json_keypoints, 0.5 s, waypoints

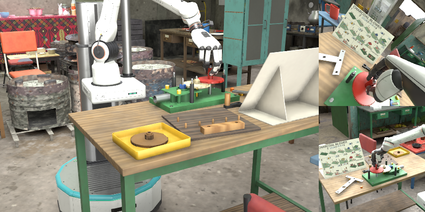R 519 384 109, 2 1 -100, 99 14 2, 17, tips 21 47 176, 34 83 178, 8 87 178, -14 61 80, -31 59 72. Base. Camera 1936 -418 440, -89 34 -29, 36 93 -1
{"arm": {"points": [516.1, 382.9, 229.4, 500.4, 381.7, 109.0, 536.8, 386.9, 109.8], "thumb": [20.8, 46.7, 175.9], "index": [34.1, 83.1, 178.0], "middle": [8.2, 86.5, 177.8], "ring": [-14.1, 61.1, 79.6], "little": [-31.0, 59.4, 72.0]}, "base": [0.0, 0.0, 0.000]}

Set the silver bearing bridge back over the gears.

{"arm": {"points": [516.0, 398.1, 266.9, 484.2, 393.5, 146.3, 551.6, 405.3, 147.5], "thumb": [21.2, 29.4, 176.4], "index": [34.1, 102.9, 177.9], "middle": [9.2, 103.0, 177.7], "ring": [-13.9, 58.1, 90.3], "little": [-30.3, 56.9, 78.6]}, "base": [0.1, 0.0, 0.000]}
